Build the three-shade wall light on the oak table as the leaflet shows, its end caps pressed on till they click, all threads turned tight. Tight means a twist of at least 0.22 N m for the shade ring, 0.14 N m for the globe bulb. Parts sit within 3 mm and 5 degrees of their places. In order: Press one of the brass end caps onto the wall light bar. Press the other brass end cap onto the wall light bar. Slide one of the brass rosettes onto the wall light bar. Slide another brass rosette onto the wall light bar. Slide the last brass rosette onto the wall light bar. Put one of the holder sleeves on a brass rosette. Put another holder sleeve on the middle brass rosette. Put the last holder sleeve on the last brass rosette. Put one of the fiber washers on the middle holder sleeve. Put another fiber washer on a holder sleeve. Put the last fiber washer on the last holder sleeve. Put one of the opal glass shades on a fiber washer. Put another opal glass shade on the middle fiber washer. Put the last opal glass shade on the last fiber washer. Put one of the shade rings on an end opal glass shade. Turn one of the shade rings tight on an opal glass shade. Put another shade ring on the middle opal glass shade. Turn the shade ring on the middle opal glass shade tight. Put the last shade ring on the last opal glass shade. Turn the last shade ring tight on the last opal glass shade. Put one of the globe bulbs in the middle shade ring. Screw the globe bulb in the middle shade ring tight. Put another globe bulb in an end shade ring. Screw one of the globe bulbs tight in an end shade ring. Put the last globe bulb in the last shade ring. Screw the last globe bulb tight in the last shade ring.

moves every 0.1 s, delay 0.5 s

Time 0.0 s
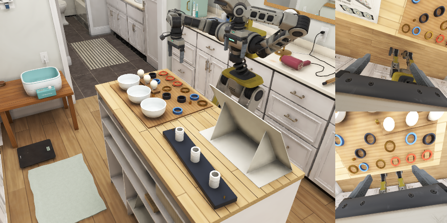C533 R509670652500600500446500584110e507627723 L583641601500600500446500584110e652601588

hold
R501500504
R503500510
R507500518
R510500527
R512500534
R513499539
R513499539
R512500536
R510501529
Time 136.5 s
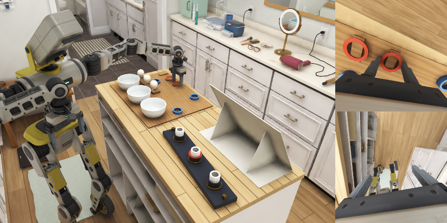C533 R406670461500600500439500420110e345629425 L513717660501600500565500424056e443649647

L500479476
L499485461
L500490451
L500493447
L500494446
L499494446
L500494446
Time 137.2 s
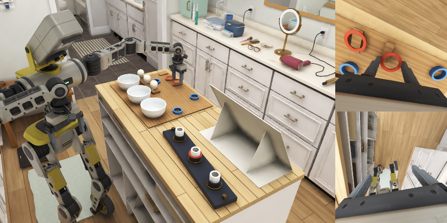C533 R406670461500600500439500420110e345629425 L513709653501600500565500424057e441649648

L500494446
L500494446
L500494446
L499494446
L500493446
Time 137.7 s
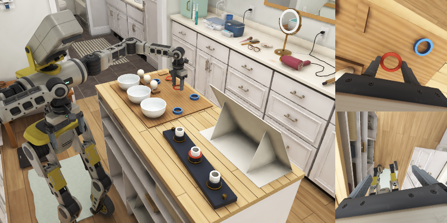C533 R406670461500600500439500420110e345629425 L513705624501600500565500424056e443648647

Re500500500 L500493447e523498475
L500494447e523496473
L500493446
L500494446
L500494446
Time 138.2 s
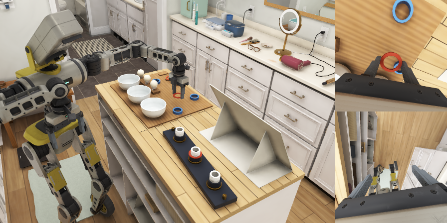C533 R406670461500600500439500420110e345629425 L513702594501600500565500424056e453649639

L500494446
L500494446
L500494447
L500494447e512494455
L500495447
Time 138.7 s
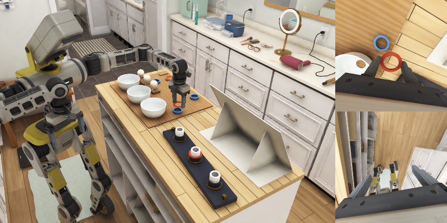C533 R406670461500600500439500420110e345629425 L512698565500600500565500424056e466649623

L500497449
L500501454
L500505466
L500507479
L500505490
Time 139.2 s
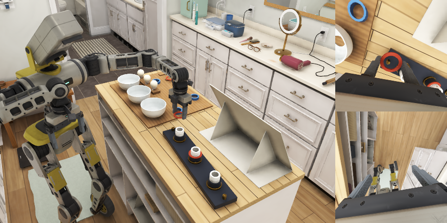C533 R406671461500600500439500420110e345630425 L512695536500600500565500424056e475647600

hold
hold
hold
hold
L500504500
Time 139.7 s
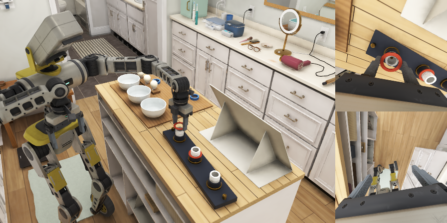C533 R406670461500600500439500420110e345630425 L512697517500600500565500424056e476647580

L500508499
L500511499
L499513500
L500517500
L500519500
L500513500
L500504500
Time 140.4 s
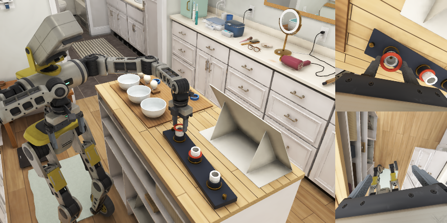C533 R406670461500600500439500420110e345630425 L512699516501600500565500424056e476648579

hold
hold
L500501500500500501511
hold
L500500500500500500500
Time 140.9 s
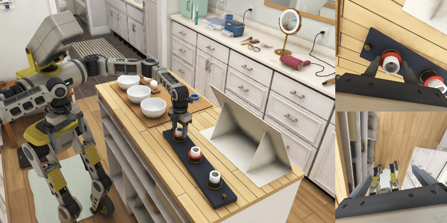C533 R406670461500600500439500420110e345630425 L512707516501600500565500424056e476651579

hold
hold
hold
L500489500
L500477502
L499472510
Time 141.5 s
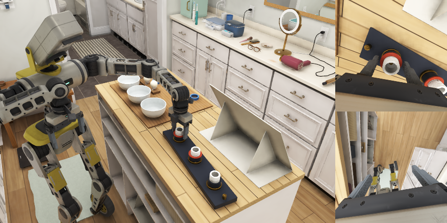C533 R406670461500600500439500420110e345630425 L512707516500600500565500424067e476651579

L499474521500499500509
L498484536500498500500
L497495548
L496501554500498500500
L496502555500498501500
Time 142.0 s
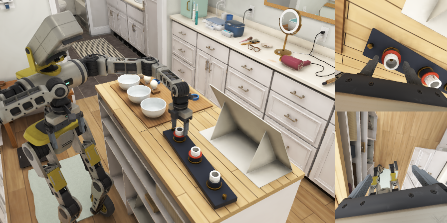C533 R406670461500600500439500420110e345630425 L512700517500600500565500424067e476649580

L496503555500498501500
L496505555500498501500
L496505555501498500500e480499543
L496504555501498500500
L496504554500498500500
